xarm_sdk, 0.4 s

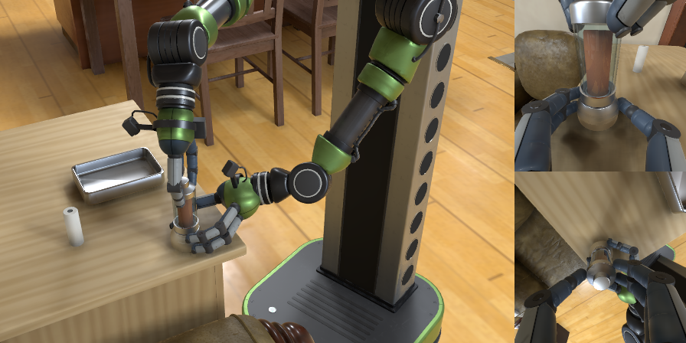R 562 2 118, 0 0 -100, -81 -59 0, 37, tips 0 -28 145, 12 26 146, -12 27 147. L 558 -1 20, 94 -24 -23, -27 -96 -7, 47, tips 0 31 144, 12 -31 146, -12 -36 146. Base. Camera 1147 661 751, -63 -53 -57, -64 77 -1
right.set_servo_cartesian([562.3, 2.3, 117.7, 180.0, 0.3, -53.8])
right.set_gripper_position(251)
right.move_thumb(0.0, -27.8, 145.4)
right.move_index(11.5, 26.3, 146.3)
right.move_middle(-11.5, 26.8, 146.8)
left.set_servo_cartesian([558.0, -0.7, 20.5, -163.2, -76.1, -31.9])
left.set_gripper_position(319)
left.move_thumb(0.0, 31.0, 144.4)
left.move_index(11.5, -30.8, 146.4)
left.move_middle(-11.5, -35.9, 145.7)
base.move(0.0, 0.0, 0.0)

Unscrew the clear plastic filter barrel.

right.set_servo_cartesian([561.6, 3.2, 117.7, 180.3, 0.1, -11.6])
right.set_gripper_position(118)
right.move_thumb(0.0, -10.9, 139.6)
right.move_index(11.5, 12.8, 142.8)
right.move_middle(-11.5, 13.2, 142.5)
left.set_servo_cartesian([558.0, -0.8, 20.3, -163.4, -76.2, -31.6])
left.set_gripper_position(219)
left.move_thumb(0.0, -1.9, 132.4)
left.move_index(11.5, -2.3, 136.8)
left.move_middle(-11.5, -7.3, 138.0)
base.move(0.0, -0.1, 0.0)
